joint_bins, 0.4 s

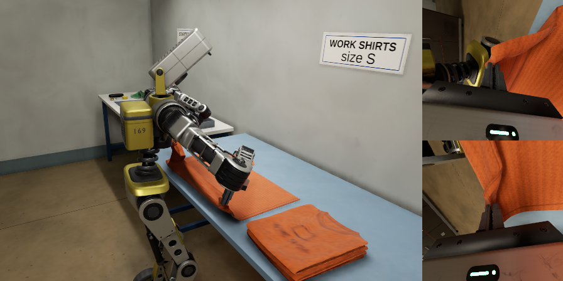R joints 44 69 -69 128 -97 99 -36, 219 -277 74, -42 -7 -90, 90 5 -43, 4. L joints 79 62 -97 133 125 -91 -12, 151 186 184, -76 -13 -64, 63 10 -77, 3. Torso joints 443. Base. Camera -236 -1246 724, 35 87 -34, 93 -37 2

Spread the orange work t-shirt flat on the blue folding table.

128 123 127 121 127 130 139 3 121 124 124 118 114 131 123 2 128 128 128 128
